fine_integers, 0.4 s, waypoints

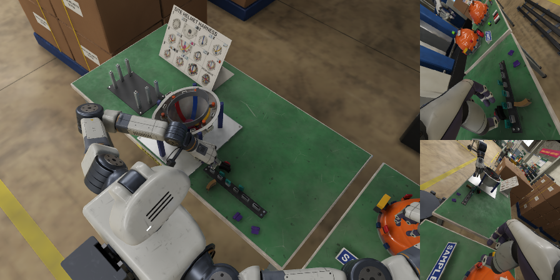R 600 -500 1093, 0 0 -100, 17 99 0, 11, tips 15 28 125, 16 65 125, 6 44 74, -10 41 66, -22 39 59. L 429 164 921, 25 10 -96, -35 94 0, 27, tips 15 -26 125, 24 -68 126, 6 -68 126, -10 -40 66, -21 -39 60. Base. Camera -75 -325 2113, 41 39 -83, 68 -73 0
59956,-49962,109293,-2659,-31262,-2,1102,1540,2849,12492,1552,6529,12504,607,4374,7428,-991,4059,6605,-2173,3884,5942,42910,16412,92062,-5124,28290,741,2688,1518,-2613,12470,2356,-6781,12563,619,-6820,12559,-956,-4044,6611,-2125,-3879,5979,0,0,0

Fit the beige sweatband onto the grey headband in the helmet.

59911,-49967,109251,-2626,-31261,104,1151,1541,2839,12494,1535,6582,12516,601,4364,7427,-994,4066,6585,-2150,3879,5935,41936,14079,82657,-1170,28000,201,2712,1529,-2578,12477,2352,-6799,12584,617,-6786,12582,-959,-4045,6547,-2148,-3877,5947,-2,54,7
